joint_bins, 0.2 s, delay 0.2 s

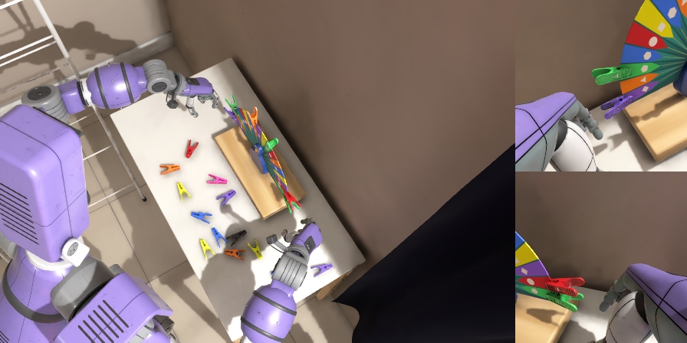R joints 35 42 -8 105 46 -54 44, 543 -256 97, 16 52 -84, 96 -29 0, 27, tips 15 18 124, 15 76 125, 6 44 72, -10 41 65. L joints 83 42 -61 77 66 -50 16, 632 185 96, -6 -18 -98, -96 29 1, 30, tips 15 -15 124, 15 -77 125, 6 -43 72, -10 -40 65. Torso joints 401. Base. Camera 163 -423 1462, 29 24 -93, 68 -73 3

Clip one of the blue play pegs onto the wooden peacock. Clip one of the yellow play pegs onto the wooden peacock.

98 138 148 135 147 143 119 74 128 128 128 128 128 128 128 128 128 128 128 128 119 123 116 175 69 84 166 75 128 128 128 128 128 128 128 128 128 128 128 128 128 128 128 128
